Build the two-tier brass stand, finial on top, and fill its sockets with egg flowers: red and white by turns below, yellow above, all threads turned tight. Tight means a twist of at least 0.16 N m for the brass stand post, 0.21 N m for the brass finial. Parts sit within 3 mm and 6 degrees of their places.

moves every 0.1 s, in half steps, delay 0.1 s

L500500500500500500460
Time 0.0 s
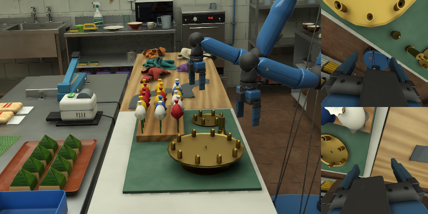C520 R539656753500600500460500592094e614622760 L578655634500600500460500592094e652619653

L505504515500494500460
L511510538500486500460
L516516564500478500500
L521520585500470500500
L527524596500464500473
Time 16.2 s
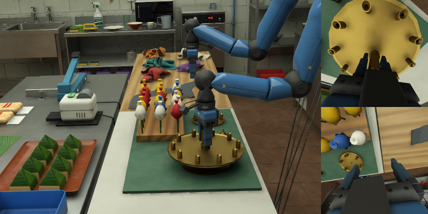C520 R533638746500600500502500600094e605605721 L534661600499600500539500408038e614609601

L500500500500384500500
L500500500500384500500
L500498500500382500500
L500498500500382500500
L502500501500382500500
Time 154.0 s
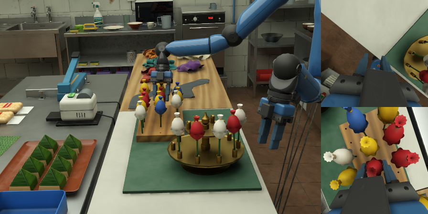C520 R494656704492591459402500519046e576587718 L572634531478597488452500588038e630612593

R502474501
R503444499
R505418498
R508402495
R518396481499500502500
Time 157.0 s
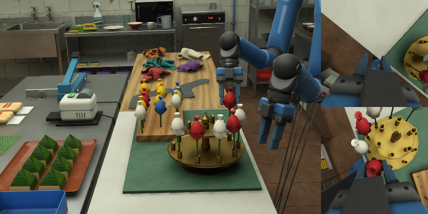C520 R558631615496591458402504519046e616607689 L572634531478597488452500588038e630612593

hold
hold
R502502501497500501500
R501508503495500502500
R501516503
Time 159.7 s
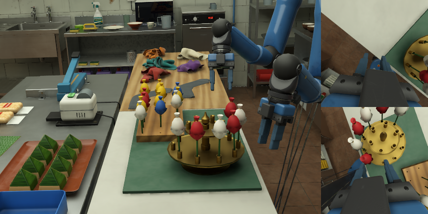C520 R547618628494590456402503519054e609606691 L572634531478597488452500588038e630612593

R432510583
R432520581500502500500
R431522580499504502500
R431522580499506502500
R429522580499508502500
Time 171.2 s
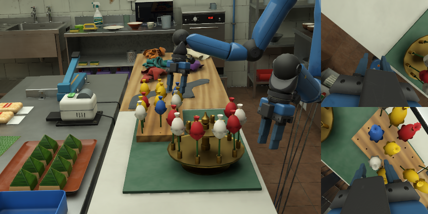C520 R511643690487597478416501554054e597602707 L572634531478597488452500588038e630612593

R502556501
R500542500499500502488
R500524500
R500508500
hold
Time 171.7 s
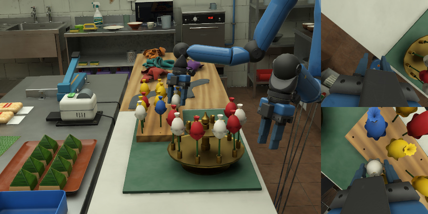C520 R511656690486597478416500554054e599603707 L572634531478597488452500588038e630612593

hold
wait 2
R500500500500500500494
hold
hold
R499472502
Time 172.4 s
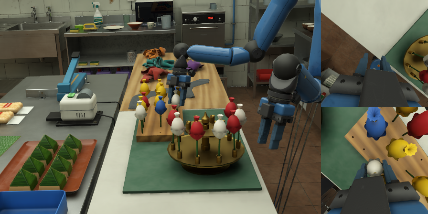C520 R511656690486597478416500554047e599603707 L572634531478597488452500588038e630612593

R499444502
R498424489502502501500
R499420470
R498436437500502500500
R499460408500502500500
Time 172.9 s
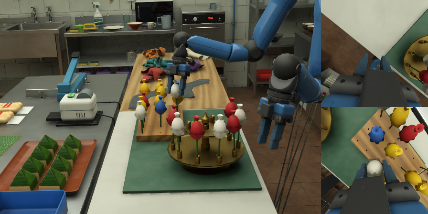C520 R510641688485597479416499555047e597602706 L572634531478597488452500588038e630612593

R498474394502504501500
R498480392502504501500
R499480390500504500500
R500480393500506500500
R498480392502506501500
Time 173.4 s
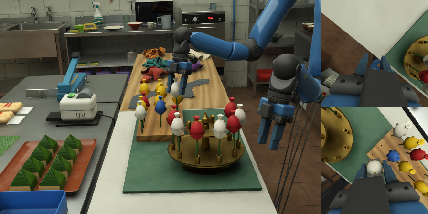C520 R510633659484597481418498558047e592598694 L572634531478597488452500588038e630612593

R498482392502506501500
R500484393502506501500
R500486393502508501500
R500486404502508501500
R500492421502506501500
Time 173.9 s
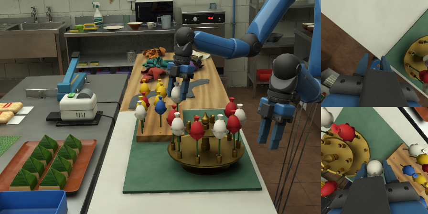C520 R510629630483597484422497563047e587589679 L572634531478597488452500588038e630612593

R500506449
R500518477499502502500
R500516494
R500508500
hold
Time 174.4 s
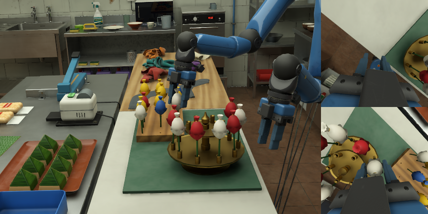C520 R510631617482597486425496566047e585584671 L572634531478597488452500588038e630612593

R500500500
hold
hold
R500502500497500501500
R501508503497500503500
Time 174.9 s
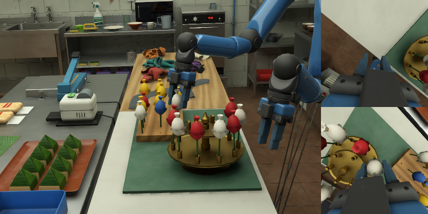C520 R510632617482597486425496566047e585584671 L572634531478597488452500588038e630612593

R501516503
R502522501
R502528501
R502532501
R500526500
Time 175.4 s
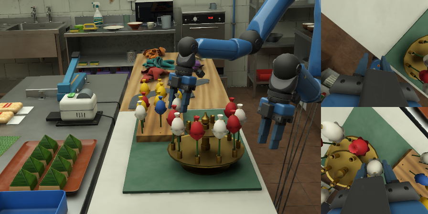C520 R510637617481597484425496566047e586586672 L572634531478597488452500588038e630612593

R500516500
R500508500
hold
hold
R500500500500500500510
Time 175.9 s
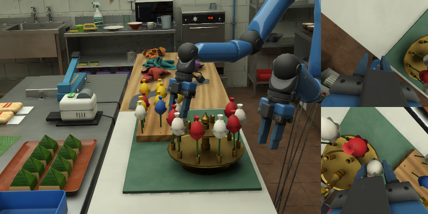C520 R510641617480597484425496566047e587586672 L572634531478597488452500588038e630612593

R500500500500500500507
hold
hold
hold
hold
R502486501
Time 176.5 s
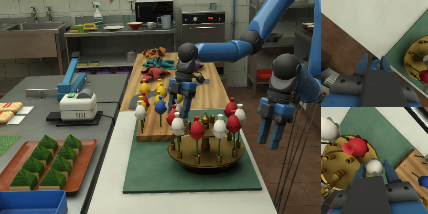C520 R510641617480597484425496566054e587586672 L572634531478597488452500588038e630612593

R499460502
R497432507
R493412519499500502500
R484412537
R472428562498502499500
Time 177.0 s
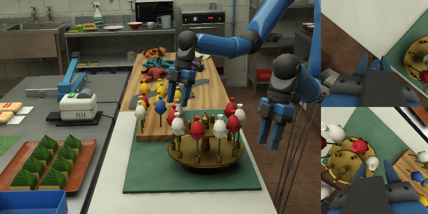C520 R508625620479596484425495566054e585585674 L572634531478597488452500588038e630612593

R464456583496504499500
R460488594
R459512596498502499500
R460526594497502501500
R458532593497504501500
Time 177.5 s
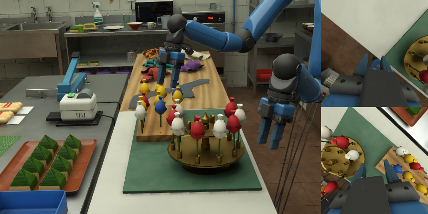C520 R499619641480596482426497567054e581586683 L572634531478597488452500588038e630612593

R459534591
R456532592497504501500
R454532592496504500500
R452532591496504500500
R450530590496506500500
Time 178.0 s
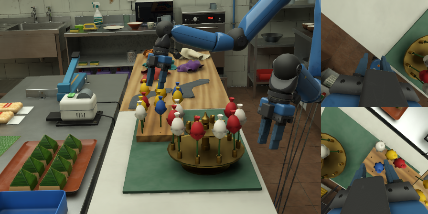C520 R487628666479596479428499570054e576586695 L572634531478597488452500588038e630612593

R454528585497506501500
R458524576497504501500
R468522556497504503500
R482522531498504506500
R494518510
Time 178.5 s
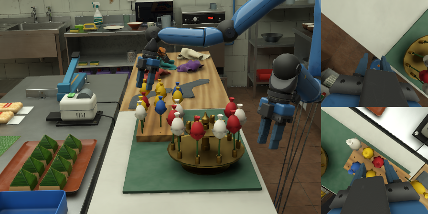C520 R475636688477594476432501573054e568579706 L572634531478597488452500588038e630612593

R499506502501500503500
hold
hold
hold
R502522501
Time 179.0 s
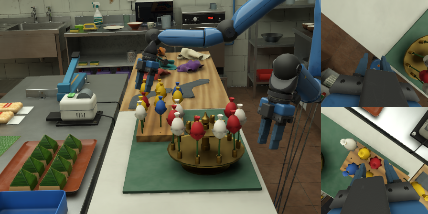C520 R474638689475594477432500573054e569579706 L572634531478597488452500588038e630612593

R502546501
R501560498
R500562500
R500554500
R500540500500500500489
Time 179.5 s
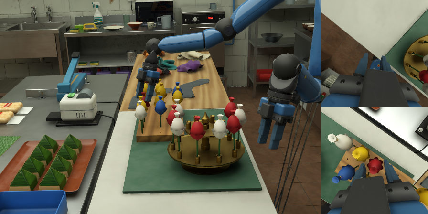C520 R474650689475594477432500573054e567577706 L572634531478597488452500588038e630612593

R500522500
R500508500
hold
hold
hold
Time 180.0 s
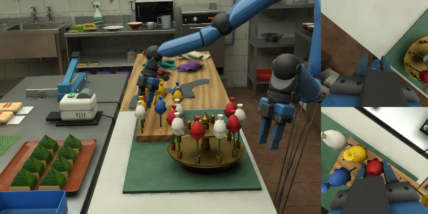C520 R474656689475594477432500573046e564572706 L572634531478597488452500588038e630612593

hold
R502500501500500500495
hold
hold
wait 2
R501476498
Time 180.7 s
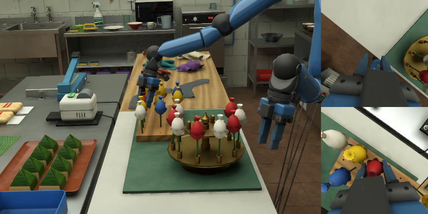C520 R474656689475594477432500573046e564573706 L572634531478597488452500588038e630612593

R503448499499500502500
R505422498
R508406497
R514400486499500502500
R521406474499502504500
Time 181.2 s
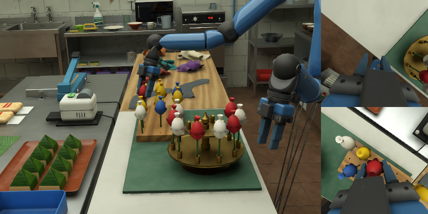C520 R475641689474594477432499573046e570581706 L572634531478597488452500588038e630612593

R534422455495502507500
R544438440495502509500
R554458426495502509500
R559474420495502509500
R563486419496502505500
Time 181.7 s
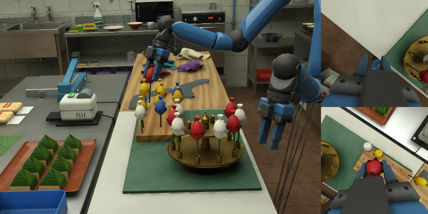C520 R485621676467591474434497575046e581591701 L572634531478597488452500588038e630612593

R563492419497504503500
R563500419498502499500
R563508419500502496500
R563514419499502491500
R564518422500502489500
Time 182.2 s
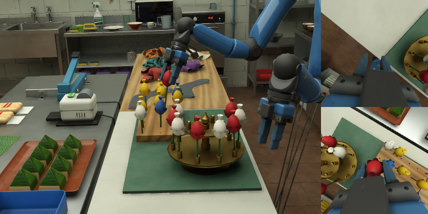C520 R503620653465590473436497577046e593598693 L572634531478597488452500588038e630612593

R565520424501500487500
R565522424503500486500
R559522430502502488500
R548520441502502490500
R531526465501500492500
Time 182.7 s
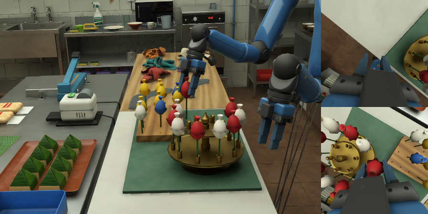C520 R520626633474593476437503578046e599600685 L572634531478597488452500588038e630612593

R515526484
R506520496
hold
R500500500
hold
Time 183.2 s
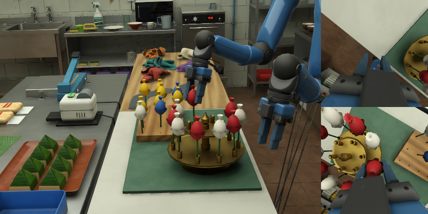C520 R525632627478595476437505578046e601600684 L572634531478597488452500588038e630612593

hold
hold
R497504501
R497510501499500502500
R500516500
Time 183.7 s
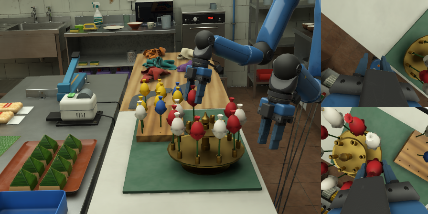C520 R524632627478594476437505578046e601600684 L572634531478597488452500588038e630612593

R502522501
R500528500
R500530500
R500526500
R502518501
